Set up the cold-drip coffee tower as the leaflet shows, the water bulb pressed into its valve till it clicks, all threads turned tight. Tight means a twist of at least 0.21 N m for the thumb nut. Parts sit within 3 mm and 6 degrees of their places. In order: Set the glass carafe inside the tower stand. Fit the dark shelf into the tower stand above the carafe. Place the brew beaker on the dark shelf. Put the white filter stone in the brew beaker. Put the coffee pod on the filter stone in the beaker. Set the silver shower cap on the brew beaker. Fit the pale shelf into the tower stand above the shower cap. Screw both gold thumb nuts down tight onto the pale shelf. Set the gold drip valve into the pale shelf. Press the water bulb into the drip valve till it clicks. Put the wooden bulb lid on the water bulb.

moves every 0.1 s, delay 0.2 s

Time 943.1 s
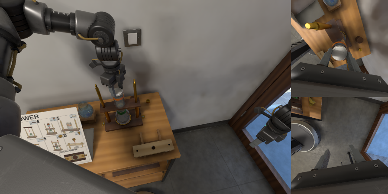C550 R629660316500600500581500558062e639557265 L467625362500600499549500587046e412533347 E521549

hold
hold
L500500500501500500524
hold
hold
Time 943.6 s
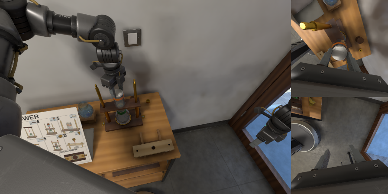C550 R629660316500600500581500558062e639557265 L467626363500600500549500587046e412534347 E521549

hold
hold
hold
L500499500
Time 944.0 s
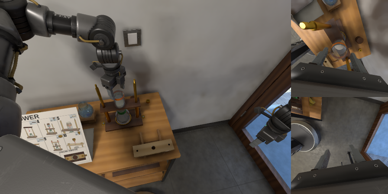C550 R629660316500600500581500558062e639557265 L467626363500600500549500587070e412534347 E521549

L500493500
L502486504500499500500
L508481516
L515482531500498500500
L521492542499497500500e534494507
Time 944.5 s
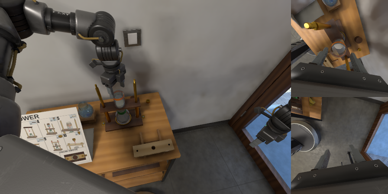C550 R629660316500600500581500558062e639557265 L468621365500600501548499587070e414532347 E521549

L523504546500497500500
L521520542500497500500
L516534533501497500500
L510546523501497500500
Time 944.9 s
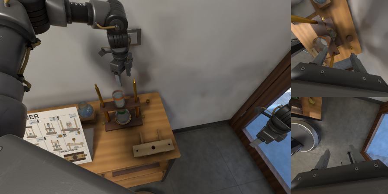C550 R629659316500600500581500558062e639556265 L477622382500600499545500589070e428532350 E521549

L506553517501497500500
L503556514
L503557513
L503555513
